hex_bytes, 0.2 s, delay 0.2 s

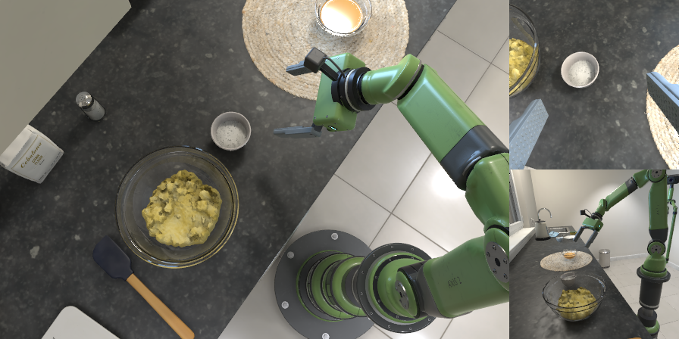R 57 767 307, -63 75 18, 20 -7 98, 104. Camera 966, 0 97 23, 100 0 0

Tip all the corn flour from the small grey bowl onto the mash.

7FE7ED9A49408806F3000
